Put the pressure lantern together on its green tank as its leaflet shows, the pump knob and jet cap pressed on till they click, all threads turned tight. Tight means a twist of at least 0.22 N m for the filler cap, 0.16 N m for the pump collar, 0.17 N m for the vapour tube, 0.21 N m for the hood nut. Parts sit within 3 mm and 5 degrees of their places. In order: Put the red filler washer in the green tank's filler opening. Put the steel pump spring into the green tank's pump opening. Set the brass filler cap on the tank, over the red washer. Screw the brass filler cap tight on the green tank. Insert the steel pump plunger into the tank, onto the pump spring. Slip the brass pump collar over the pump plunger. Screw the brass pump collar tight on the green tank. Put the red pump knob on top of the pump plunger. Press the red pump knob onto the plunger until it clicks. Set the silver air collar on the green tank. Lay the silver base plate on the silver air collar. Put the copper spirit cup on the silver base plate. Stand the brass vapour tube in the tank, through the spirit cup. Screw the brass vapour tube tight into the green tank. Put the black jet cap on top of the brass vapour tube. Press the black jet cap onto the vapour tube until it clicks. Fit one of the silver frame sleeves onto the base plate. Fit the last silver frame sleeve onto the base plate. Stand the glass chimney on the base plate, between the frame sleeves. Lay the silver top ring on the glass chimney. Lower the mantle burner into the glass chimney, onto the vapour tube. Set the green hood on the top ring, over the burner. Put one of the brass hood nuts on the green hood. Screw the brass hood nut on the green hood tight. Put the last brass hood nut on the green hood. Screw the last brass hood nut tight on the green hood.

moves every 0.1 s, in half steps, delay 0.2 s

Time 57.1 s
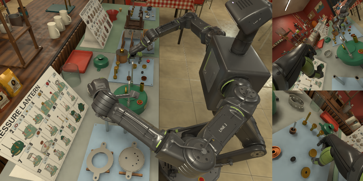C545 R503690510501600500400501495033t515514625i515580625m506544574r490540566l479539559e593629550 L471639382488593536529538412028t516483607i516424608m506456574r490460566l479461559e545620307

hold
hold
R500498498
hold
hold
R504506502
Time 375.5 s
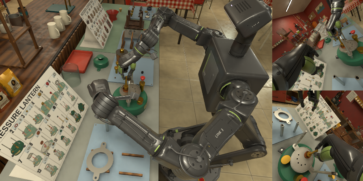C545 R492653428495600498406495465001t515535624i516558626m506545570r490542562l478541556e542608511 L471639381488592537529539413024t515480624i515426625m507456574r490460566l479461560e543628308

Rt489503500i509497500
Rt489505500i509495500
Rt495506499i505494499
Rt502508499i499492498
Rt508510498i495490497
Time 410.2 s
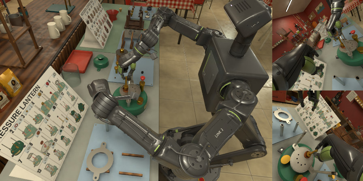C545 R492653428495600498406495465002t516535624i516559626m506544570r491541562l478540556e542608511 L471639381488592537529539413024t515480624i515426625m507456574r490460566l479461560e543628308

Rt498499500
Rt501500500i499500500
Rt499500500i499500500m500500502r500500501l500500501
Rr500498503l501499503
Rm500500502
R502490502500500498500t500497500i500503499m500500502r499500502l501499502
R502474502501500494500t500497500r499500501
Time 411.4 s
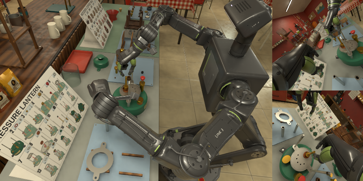C545 R492648427499600499406499466010t515530624i515564625m506544574r490540566l479539560e542605509 L471639381488592537529539413024t515480624i515426625m507456574r490460566l479461560e544628308

hold
Rt500499500i500502501m500499500
Rt500491502i500511503m499501507
Rt499477503i501524503m498509530
Rt500467500i504532499m498536546
Rt500469497i507528497m500558539
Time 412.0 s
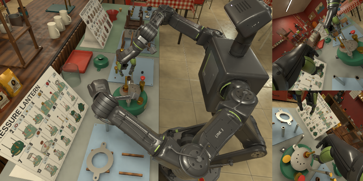C545 R492647427500600500406500465014t515527625i515568626m506544576r490540566l479539560e541605508 L471639381488592537529539413024t515480624i515426625m507456574r490460566l479461560e543628308

Rt501480496i506517496m502544518
Ri504508498m502525502
Rm501511499
hold
R502502504t500513501i501486501m500488500
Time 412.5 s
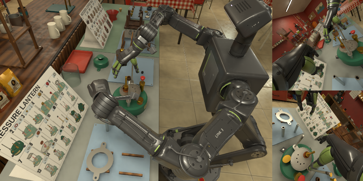C545 R492647427500600500406500465096t515488623i523606624m506601625r490540566l479539560e541605508 L471640381488592537529539413024t515480624i515426625m507456574r490460566l479461560e543628308

R502514504t500516501i500484501m500487500
R502526502t500514500i500487500m500488500
R502530502t499512500i500488500m500488500
R502528502t499514500i500487500m500488500
R502528502t500514500i500488500m500488500
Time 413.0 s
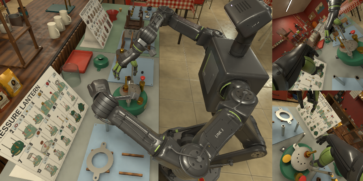C545 R492651427500600500406500466071t516504624i523589625m506591625r490540566l479539560e541607509 L471639381488592537529539413024t515480624i515426625m507456574r490460566l478461560e543628308

R502528502t500506500m500492500
R502528502t500503500i500498500m500498500r500500499l500500499
R502528502t500499500i500498500m500498500r500501500l500500499e498510500
R502528502t500503500i500496500m500496500r500501500l501500500
R502526502t500501500i500499500m500499500r500500501
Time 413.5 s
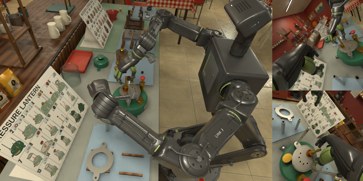C545 R492660427500600500406500466044t515518624i524576625m506577625r490540566l479539559e540611509 L471639381488592537529539413024t515480624i515426625m507456574r490460566l479461560e543628308

R502528502t500507499i500497499m500498499r500500499l500500499
R502528502t500501500i500499500m501500500r500499500l499500500
R502524502t500504500i500498500m500497500r500500499l500500499
R502518502t500499500i500501500m500501500r500500501l500500501
Rt500505499i500498500m500498500r500500499l501500500
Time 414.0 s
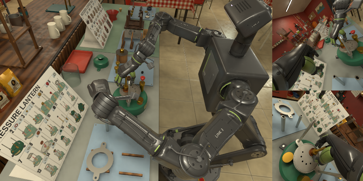C545 R492668428500600500406500466037t515522624i524572625m506574625r490540566l478539559e540615510 L471640381488592537529539413024t515480624i515426625m507456574r490460566l479461560e544628308

Rt500499500i500500501m500499500r500500501l500500501
R502498502
Ri500501500
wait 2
Rr500500499
hold
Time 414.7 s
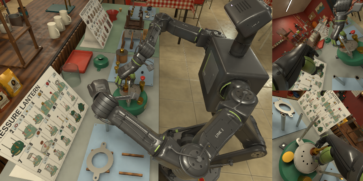C545 R492670428500600500406500465036t515522624i524572625m506572625r490540566l478539560e540617510 L471640381488592537529539413024t515480624i515426625m507456574r490460566l479461560e544628308

Rt500509500i500491500m500491500
R502498500t500511500i500488500m500489500
R504498500t500511500i500489500m500489500
Rt501505499i500498499m500499499l501500499
Rt502517494i499494497m500495497r500500498l501500497
Rt504528488i498487495m499489494r500500497
Rt504531486i497485494m499486493r500500497l501500497
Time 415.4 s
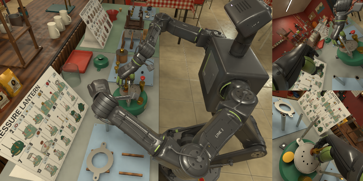C545 R492670427500600500406500466018t515530625i524563626m506563625r490540566l478539560e540617509 L471640381488592537529539413024t515480624i515426625m507456574r490460566l479461560e543628308

Rt504531486i497483494m499484493r500500497
Rr500500497l501500498
Rr500500497l500500498
Rt505531486r500500497l500500498
hold
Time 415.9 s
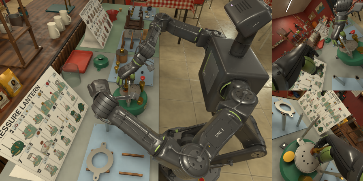C545 R493670427500600500406500465015t514533624i524561625m505563624r490540561l479539556e540617509 L471639381488592537529539413024t515480624i515426625m507456574r490460566l479461560e544628308

Rr500501498l500501498
R500496502500504500500
R500496502500512500500
R500496502500518502500r499501499l500501499
R500496502500520502500
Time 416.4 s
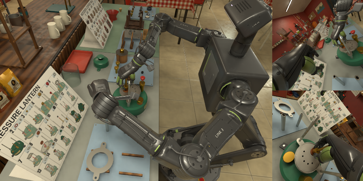C545 R493670427501600500405500468014t514532624i524561625m505562624r490541558l479540552e540617509 L471639381488592537529539413024t515480624i515426625m507456574r490460566l479461560e544628308

R498496502500520500500
R498496502500520500500t506531486r500501499l500501499
R498496502500520500500e492492481
R498496502500520500500
R498496502500522500500
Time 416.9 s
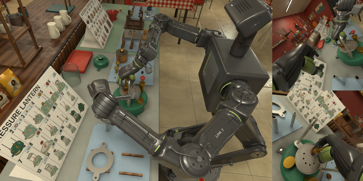C545 R493670427500600500401500485014t513532624i524561625m505562624r490542556l478542551e538616506 L471639381488592537529539413024t515480624i515426625m507456574r490460566l479461560e543628308

R498496502500522502500
R498496502500520502500t507530487i497486495r500501499
R498496502500520500500
R498496502500522500500
R498498502500522500500t508529487i497487495m501486494
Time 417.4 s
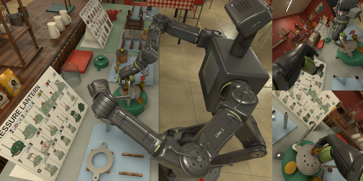C545 R492670427500600500400500502014t512532624i524560625m505562624r490542556l478542551e536615502 L471639381488592537529539413024t515480624i515426625m507456574r490460566l479461560e543627308

R498498502500520500500
R498496502500520500500t509529488m500487494e494492478
R500498500500522502500
R500498500500522502500
R498498502500520500500t510529488i497488495
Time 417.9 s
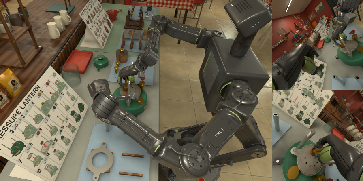C545 R492670427500600500403500522015t512531624i524560625m506562625r490543556l478542551e535615497 L471640381488592537529539413024t515480624i515426625m507456574r490460566l479461560e543628308

R498498502500520500500
R498498502500522500500
R498496502500522500500t511530487
R498496502500520500500
R498498502500514500500
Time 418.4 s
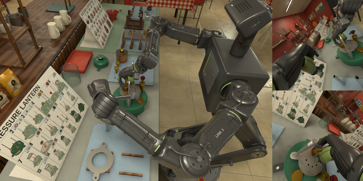C545 R492670427500600500408500540015t512531624i524560625m506562625r490543556l478542551e533615492 L471639381488592537529539413024t515480624i515426625m507456574r490460566l479461560e543628309

R498498502500510500500
R500496502500508502500t512531486i497487495m499486493
R500496502500508502500
R498498502500508500500
R498496502500510500500t513531486
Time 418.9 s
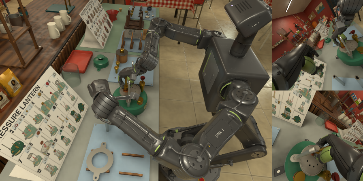C545 R492670427500600500413500549015t512532624i524560625m505562624r490543556l478542551e533615489 L471639381488592537529539413024t515480624i515426625m507456574r490460566l479461560e543628309

R498496502500510500500t513532485m501485493
R498496502500508500500
R498496502500508502500
R498496500498508502500
R498496500498508500500t514533485i497486494
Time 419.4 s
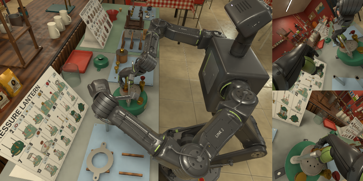C545 R492670427501600501416500555015t512531624i524560625m506562624r490543556l478542551e532615487 L471639381488592537529539413024t515480624i515426625m507456574r490460566l479461560e543628309

R498496500500510500500
R498496500500516502500
R498496500500518502500e499492484
R498496500500514500500t516532485i498486495m498486493
R498496500500510500500e499492486
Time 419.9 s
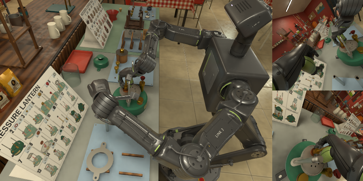C545 R492670427500600500421500561015t511531624i523560625m507562624r490543556l478542551e532616485 L471639381488592537529539413024t515480624i515426625m507456574r490460566l479461560e543628309

R498498500498510500500e499492488
R498498500498508502500
R498496500500508502500t517533485i497485494e501488492
R498496500500508500500e501488490
hold
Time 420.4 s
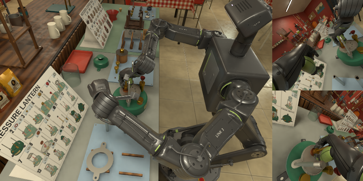C545 R492670427500600500427500568015t511531623i524561625m505562624r490543556l478542551e532614483 L471639381488592537529539413024t515480624i515426625m507456574r490460566l479461560e543627309

hold
hold
R502498502500500500500
hold
hold
hold
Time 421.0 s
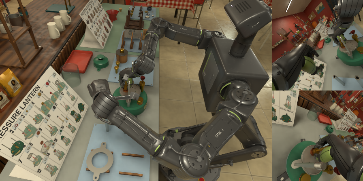C545 R492670427501600500428500569015t512532624i523561625m505561624r490543556l478542551e532612482 L471639381488592537529539413024t515480624i515426625m507456574r490460566l479461560e543628309

hold
R502498502500500500500t517533484i497484493m501487494
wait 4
Rt509517494i499491497m499493497
Rt499500500i500499500m500499500
Rt500498500i500502500m500502500
Rt501496500i500504500m500504500
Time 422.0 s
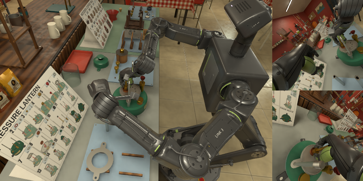C545 R492670427501600501427500569016t514531624i523562625m507562624r490543556l478542551e532612483 L471639381488592537529539413024t515480624i515426625m507456574r490460566l479461560e543628309

Rt502490500i500511500m500511500r500499502l500499501
Rt502489500m500512500r500498506l501497503
Rt501494500i500506500m500506501r500499504l500499504
Rt501499500r500499503l500499503
R502478502500502500500r500499505l501499505
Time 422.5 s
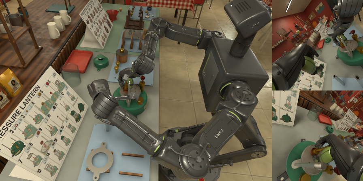C545 R492670427501600500428500569036t514521624i523572625m507572624r490541558l478541552e532612482 L471640381488592537529539413024t515480624i515426625m507456574r490460566l479461560e543628308

R502442502e510450495
R502414500r500500504l501500504e519416492
R502398502e523416492
R505394510500498500500l500500501e526428504
R510398525500492500500e534428521
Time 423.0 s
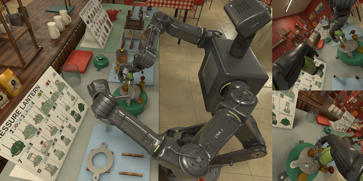C545 R492659427501600500428500570038t515520624i524573625m507573625r490540565l479539559e534602482 L471640381488592537529539413024t515480624i515426625m507456574r490460566l479461560e543628308

R520418550500484500500e539442555
R531448580500474500500e540470595
R536476597500468500500e544494619
R537490601500466500500
R539496601500464500500
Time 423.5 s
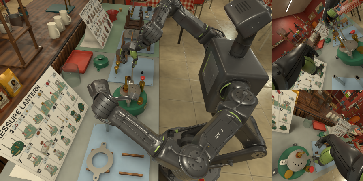C545 R495637435500600500422500563038t515520624i524573625m507573625r490540566l479539560e544586494 L471640381488592537529539413024t515480624i515426625m507456574r490460566l479461560e543628309

R539498601500464500500
R539500601500466500500
R539504601500466498500
R538512599500466498500
R536526597500468500500
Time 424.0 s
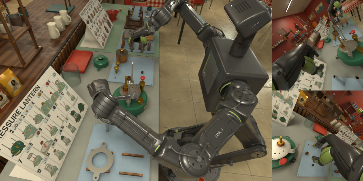C545 R505635463500600500406500534038t515520624i524573625m507573625r490540566l479539560e562593528 L471639381488592537529539413024t515480624i515426625m507456574r490460566l479461560e543628308

R533544587500470500500
R528564574500474500500
R521582556500482500500
R515594537500488500500
R510600519500492500500
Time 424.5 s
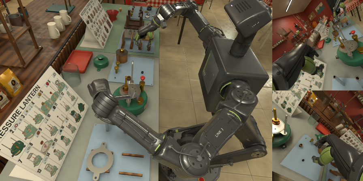C545 R515643488500600500400500504038t515520624i524573625m507573625r490540566l479539560e588612548 L471639382488592537529539413024t515480624i515426625m507456574r490460566l479461560e543628309

R505602508
R502600502
R502592498e496512498
R502578498
R502562500
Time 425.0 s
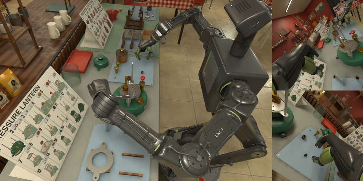C545 R517673496500600500400500495038t515520624i524573625m507573625r490540566l479539560e597622551 L471639382488592537529539413024t515480624i515426625m507456574r490460566l478461560e543628309

R502550500
R500532500
R502518500
R502508500
hold
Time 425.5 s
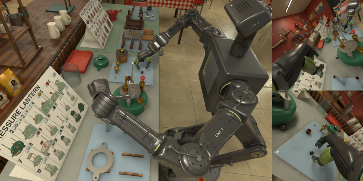C545 R517690496500600500400500495038t515520624i524573625m507573625r490540566l479539560e594625551 L471639382488592537529539413024t515480624i515426625m507456574r490460566l479461560e543628309

hold
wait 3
R502498498
R502498496
hold
hold
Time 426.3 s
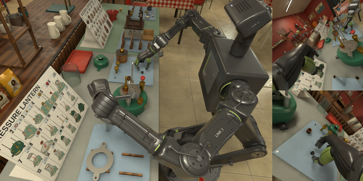C545 R517691496500600500400500495038t515520624i524573625m507573625r490540566l479539560e594625551 L471639382488592537529539413024t515480624i515426625m507456574r490460566l479461560e543628309

hold
R502500500t500504500i500496500m500495500
R502504500
R502508500
R502508500i500500501
R502508500t501511498i500495499m500495498r500500498l500500498
R500508502t500502500i500499500m500498500r499500500l500500499
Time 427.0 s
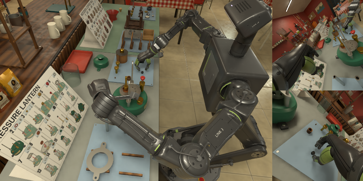C545 R517693495500600500400500495031t515523624i523570625m507569625r490540566l479539560e594625551 L471639382488592537529539413024t515480624i515426625m507456574r490460566l479461560e543628309

R500510502500498500500t501511498i499494499m499495499r500500498l500500498
R502510500t499496501i500501500m500503501r500500501l500500501
R502508500i500502500
R502508500i501503501
R502508500
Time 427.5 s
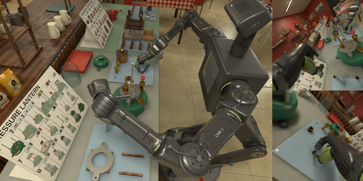C545 R517696496500600500400500494018t516532623i523565625m506565624r490540564l479539558e593626550 L471639382488592537529539413024t515480624i515426625m507456574r490460566l479461560e543628309

R502508500
R502508500
R502506500
R502502500
R502498500
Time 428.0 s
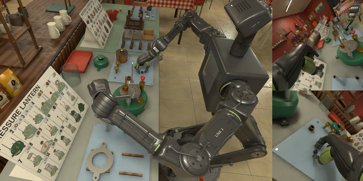C545 R517698496500600500400500494028t515526624i524568626m506568625r490540566l478539559e593627550 L471639382488592537529539413024t515480624i515426625m507456574r490460566l479461560e543628309

hold
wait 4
R504498500t500504500i500494499m500496500
R506498501i500494499
Rt500504500i500495500m500495500
Rt500503500i500497500m500495500
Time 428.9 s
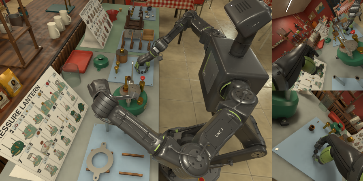C545 R518698496500600500400500494023t515527624i524565625m506566625r490540566l478539559e593627550 L471639382488592537529539413024t515480624i515426625m507456574r490460566l479461560e543628309

Rt500503500i500496500m500495500
Rt500503500i500496500m500495500
Rt500504500i500496500m500495500
Rt500504500i500496500m500495500
Rt500499500i500495500m499500500
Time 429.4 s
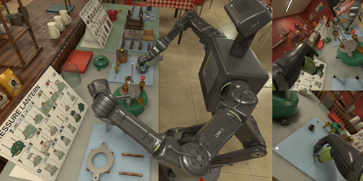C545 R518698496500600500400500494012t515532624i524559625m506559625r490540566l478539559e593627550 L471639382488592537529539413024t515480624i515426625m507456574r490460566l479461560e543628309

Rt500504499i499499500m500499499
Rt501508498i499498499m500497498r500500497l501501498
Rt501507498i499500499m500497499
Ri499498499r500500497l501500497
Rt500505499i499497499r500500497l500500498
